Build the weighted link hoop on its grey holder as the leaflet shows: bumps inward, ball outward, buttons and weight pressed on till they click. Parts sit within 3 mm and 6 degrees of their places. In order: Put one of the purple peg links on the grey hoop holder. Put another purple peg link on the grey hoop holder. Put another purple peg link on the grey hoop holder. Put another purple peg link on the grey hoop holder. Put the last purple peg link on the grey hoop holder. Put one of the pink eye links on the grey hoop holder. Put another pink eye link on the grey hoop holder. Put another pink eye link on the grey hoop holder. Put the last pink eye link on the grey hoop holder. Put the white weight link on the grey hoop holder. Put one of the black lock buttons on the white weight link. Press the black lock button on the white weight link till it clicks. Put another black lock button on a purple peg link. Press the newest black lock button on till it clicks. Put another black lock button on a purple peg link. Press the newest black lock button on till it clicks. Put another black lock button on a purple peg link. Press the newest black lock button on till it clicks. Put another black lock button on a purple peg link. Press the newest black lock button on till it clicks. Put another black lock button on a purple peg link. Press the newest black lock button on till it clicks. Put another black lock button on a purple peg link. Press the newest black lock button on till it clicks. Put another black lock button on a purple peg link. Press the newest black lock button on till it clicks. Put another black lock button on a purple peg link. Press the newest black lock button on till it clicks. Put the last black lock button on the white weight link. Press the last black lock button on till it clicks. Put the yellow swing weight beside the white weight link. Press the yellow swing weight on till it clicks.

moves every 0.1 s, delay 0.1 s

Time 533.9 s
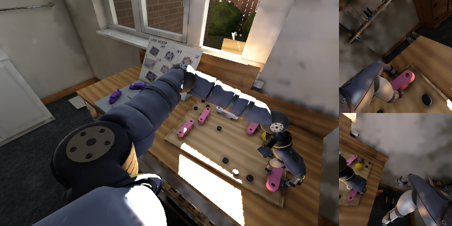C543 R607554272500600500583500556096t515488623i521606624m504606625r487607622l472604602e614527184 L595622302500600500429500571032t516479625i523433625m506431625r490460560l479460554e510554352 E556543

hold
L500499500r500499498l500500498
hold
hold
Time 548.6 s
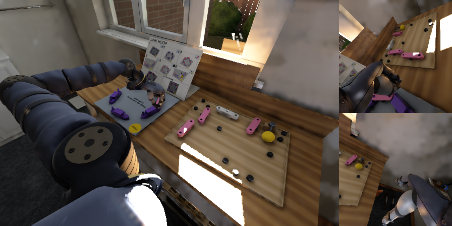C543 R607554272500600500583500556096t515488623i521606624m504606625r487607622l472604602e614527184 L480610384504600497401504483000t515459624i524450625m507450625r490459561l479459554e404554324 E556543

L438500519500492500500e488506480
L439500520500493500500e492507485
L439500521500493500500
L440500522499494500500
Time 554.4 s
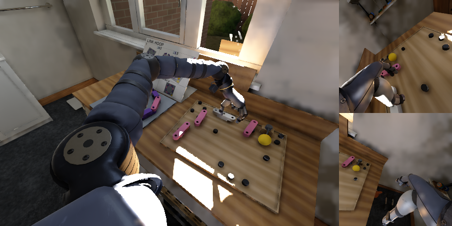C543 R607555272500600500583500555096t515488623i521606624m504606625r487607622l472604602e614527184 L579616367500600499419501559063t515492624i524415626m507415625r490460566l479461560e492553359 E556543

L558507486501510500500
L541514489501507500500
L521517494501504499500
L506511499
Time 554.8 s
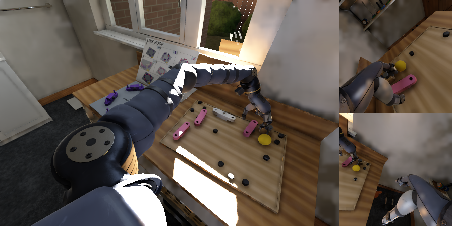C543 R607555272500600500583500555096t515488623i521606624m504606625r487607622l472604602e613527184 L598619362499600499427500569063t515492624i524415626m507415625r490460566l479461560e512557351 E556543

L501504501
hold
hold
hold
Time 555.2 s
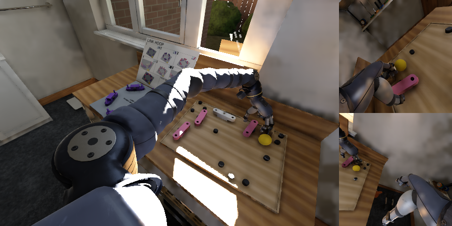C543 R607555272500600500583500556096t515488623i521606624m504606625r487607622l472604602e614527184 L600622362500600500428500570063t515492624i524415626m507415625r490460566l479461560e516560349 E556543

hold
hold
hold
L500509500t500495500i500503500m500504500
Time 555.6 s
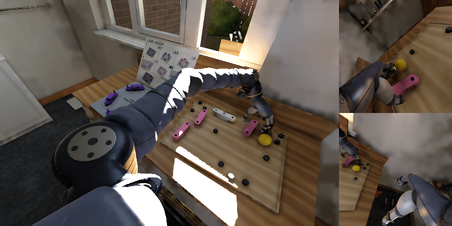C543 R607555272500600500583500556096t515488623i521606624m504606625r487607622l472604602e614527184 L600622362500600500428500570063t515492624i524415626m507415625r490460566l479461560e515560349 E556543

L499518501t500494500i500504500m500505500
L499520501500501500500i500504500m500505500
L500514501t500495500i500505500m500505500
L500508499t500496500i500505500m500505500
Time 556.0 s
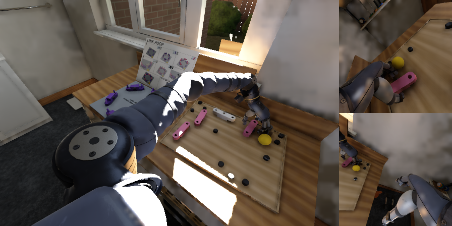C543 R607555272500600500583500555096t515488623i521606624m504606625r487607622l472604602e614527184 L600628362500600500429500570053t515487624i524418626m507419625r490460566l479461560e516563348 E556543

Lt500496500i500505500m500505500
L500500500t500496500i500506500m500505500
Li500506500m500505500
Lt500496500i500506500m500505500
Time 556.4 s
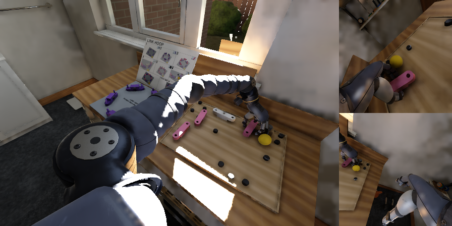C543 R607555272500600500583500555096t515488623i521606624m504606625r487607622l472604602e614527184 L600630362500600500429500570042t515482624i524425626m506426625r490460566l479461560e517564348 E556543

Lt500496500i500506500m500505500
Lt500496500i500506500m500505500
Lt500498500i500502500m500501500
Lt500492499i499503499m500502499r500500499l500500499
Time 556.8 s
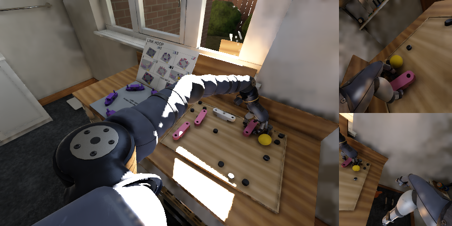C543 R607555272500600500583500556096t515488623i521606624m504606625r487607622l472604602e614527184 L600630362500600500429500570034t515480625i524431626m506431626r490460566l479461560e517564347 E556543

Lt501486497i499505498m500504498r500500497l500500497
Lt501485497i499507498m500506498
L500499500t501485497i499509498m499508498r500500497l501500497
L500494500r500500497
L500487500r500500497l501499498
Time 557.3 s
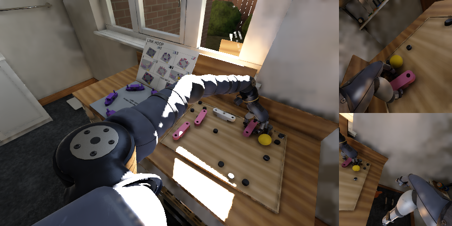C543 R607555272500600500583500556096t515488623i521606624m504606625r487607622l472604602e614527184 L600630362500600500429500570032t515478624i524432625m506431625r490460563l479461557e517564347 E556543

L500475500r500500497l500500498e496484505
L500468499e494479505
L499477499r500499497l500500498
L499491500
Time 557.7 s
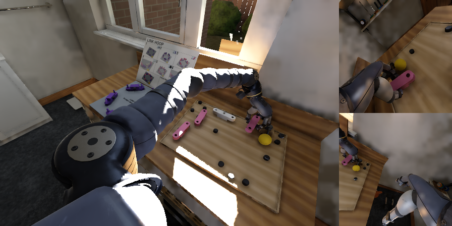C543 R607555272500600500583500556096t515488623i521606624m504606625r487607622l472604602e614527184 L600621362500600500429500570031t515478624i524433625m505431625r491460559l479460554e515559349 E556543

hold
Li499507498r499499499l500499499
hold
hold
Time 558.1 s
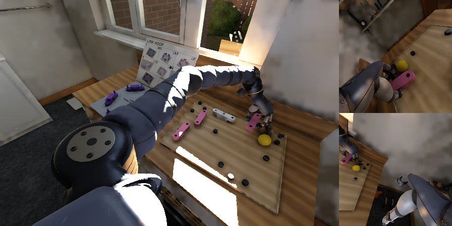C543 R607555272500600500583500556096t515488623i521606624m504606625r487607622l472604602e614527184 L600620362500600500429500570031t515478624i524433625m505431625r490459557l479460552e515558349 E556543

L492492503500499500500r500499499l500499499
L482486508
L464487517500498500500
Re499500500 L448493523500496500500e447490522
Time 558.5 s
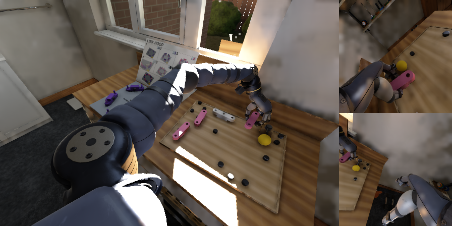C543 R607555272500600500583500556096t515488623i521606624m504606625r487607622l472604602e614527184 L596617364500600500428500570031t515478624i524433625m505431625r490458556l478458551e510556352 E556543

L439497526500495500500e439492520
L437499525500495500500e439495514
L438499524499494500500e441498509
L438500523499493501500e443498503
